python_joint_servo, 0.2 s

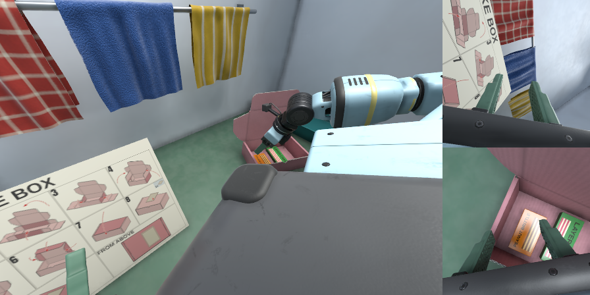R joints 93 129 -81 136 80 -48 20, 276 -541 897, 39 -11 -91, -11 -99 7, 68. L joints 15 4 -36 133 -19 0 76, 398 2 993, 74 -48 47, -61 -16 78, 41. Torso joints 374. Base. Head -57 41. Camera 171 -71 1283, 41 -63 -66, -84 -54 0
right.servo_j([1.616, 2.259, -1.417, 2.381, 1.402, -0.832, 0.354])
right.gripper.move(0.068)
left.servo_j([0.254, 0.076, -0.629, 2.320, -0.339, 0.002, 1.318])
left.gripper.move(0.041)
torso.move(0.374)
base.move(0.000, 0.000, 0.000)
head.move(-1.002, 0.719)

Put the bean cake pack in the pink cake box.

right.servo_j([1.610, 2.129, -1.364, 2.359, 1.473, -0.841, 0.150])
left.servo_j([0.255, 0.076, -0.629, 2.321, -0.339, 0.000, 1.318])
base.move(0.000, 0.000, 0.001)
head.move(-1.000, 0.720)
